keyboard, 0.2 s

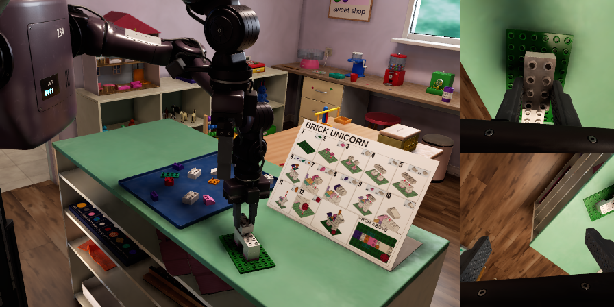R 5 267 628, 0 100 0, 4 0 100, 110. L 63 566 905, 0 100 0, 94 0 35, 30. Base. Camera 644, 2 38 92, 100 -5 0

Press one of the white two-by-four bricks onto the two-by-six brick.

L> x30
